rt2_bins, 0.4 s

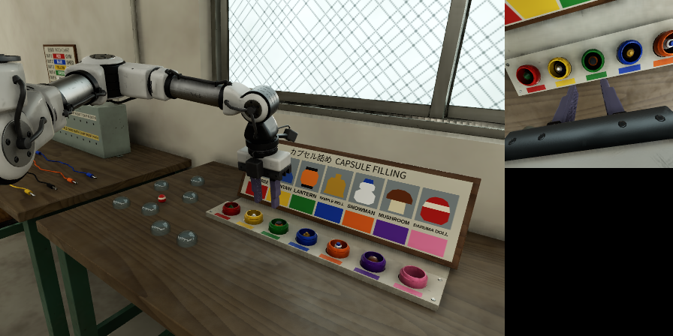R 702 -133 101, 16 -1 -99, 2 -100 1, 37. Base. Camera 137 -526 416, 75 58 -33, 62 -79 2

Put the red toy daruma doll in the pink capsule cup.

0 116 203 128 128 117 128 169 128 128 128
